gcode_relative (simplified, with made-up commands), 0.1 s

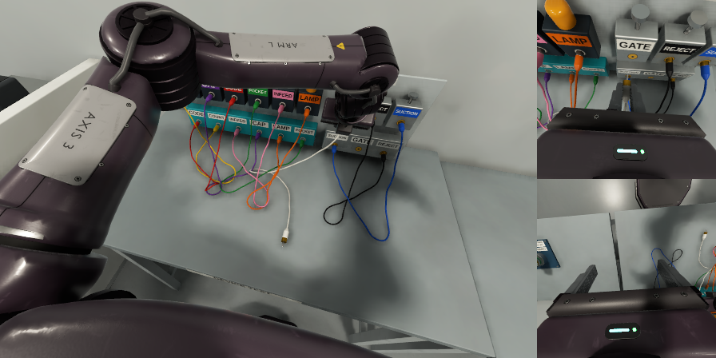R 344 -386 380, 0 0 -100, 0 100 0, 110. L 650 -57 198, 64 -2 -77, -3 -100 0, 12. Base. Head 14 52. Camera 128 15 582, 60 15 -79, 24 -97 0

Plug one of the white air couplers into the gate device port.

T2 G91 G1 X9.7 Y-1.4 Z-3.6 A0.0 B0.0 C0.0 S0.0
